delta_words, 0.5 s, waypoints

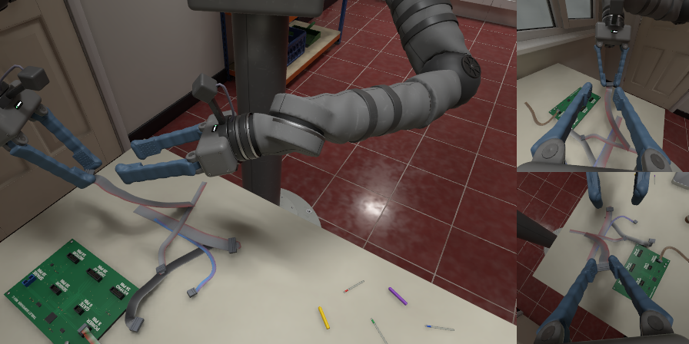R -295 417 418, 51 86 0, 7 -4 -100, 24. L -189 365 387, -95 30 5, 9 10 99, 44. Camera 593, -1 71 70, 100 1 0

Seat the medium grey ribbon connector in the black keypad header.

R right 47 up 71 near 23 tipnear 5 cw 9 close 2 L left 2 down 1 tipaway 0
